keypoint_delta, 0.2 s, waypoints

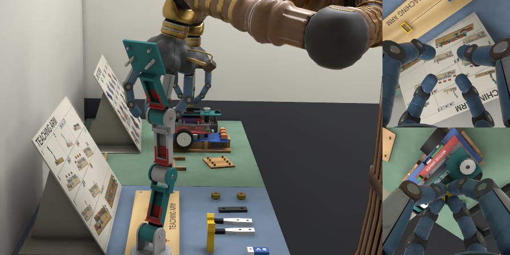R 11 480 2105, 1 100 -1, -1 1 100, 6, tips 0 -12 179, 17 0 179, 0 13 178, -16 0 179. L -79 355 1401, -24 97 -4, 23 2 -97, 51, tips 0 35 179, 35 0 179, 0 -35 178, -35 0 179. Base. Camera 652, 1 27 96, 100 -2 0

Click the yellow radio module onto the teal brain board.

R500512498500500506500500494t500519488i470498481m500472481r529498481 L501499500499501497500500507i500500500m500499500r500500500 B500500500
